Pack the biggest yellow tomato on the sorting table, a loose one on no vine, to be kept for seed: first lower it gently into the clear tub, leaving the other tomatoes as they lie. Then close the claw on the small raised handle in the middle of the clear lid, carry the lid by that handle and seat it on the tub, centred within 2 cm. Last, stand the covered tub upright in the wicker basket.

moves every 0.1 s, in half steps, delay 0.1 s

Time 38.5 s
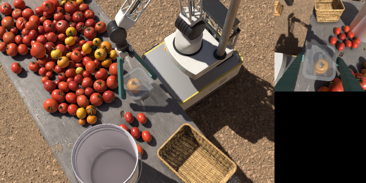C565 R472958465521593469417500444190e534787562

hold
hold
hold
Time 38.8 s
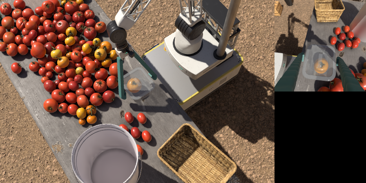C565 R472958465521593469417500444186e534787562

hold
hold
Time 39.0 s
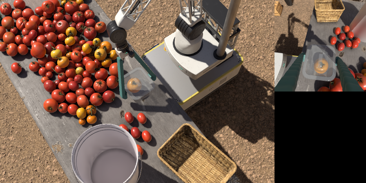C565 R472958465521593469417500444177e534787562

hold
R502500501500500500492
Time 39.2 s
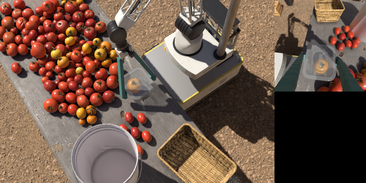C565 R472958465521593469417500444176e534787562

hold
R500500500
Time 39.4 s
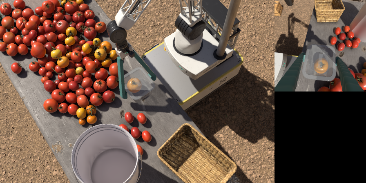C565 R472958465521593469417500444176e534787562

hold
hold
hold
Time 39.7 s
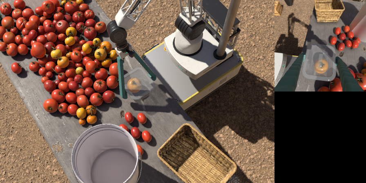C565 R472958465521593469417500444176e534787562

hold
hold
R500478500
